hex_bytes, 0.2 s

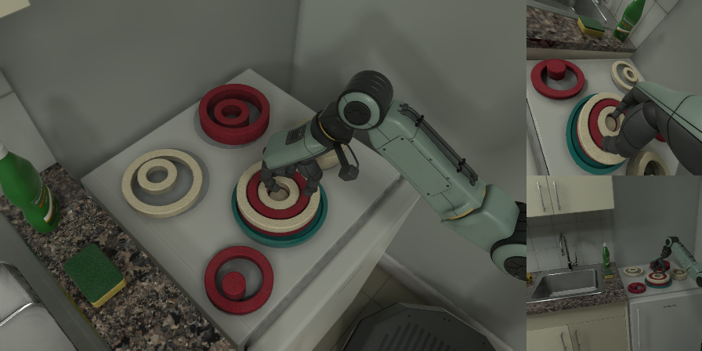R 77 670 450, 15 99 -1, -97 15 22, 28, tips 20 24 148, 20 89 150, 8 53 86, -13 49 79. Base. Camera 1614, 3 81 58, 100 -3 0

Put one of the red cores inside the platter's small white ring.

9AE8837A97B781A80BB7D8008008008008008008007FF80E800800800800800800
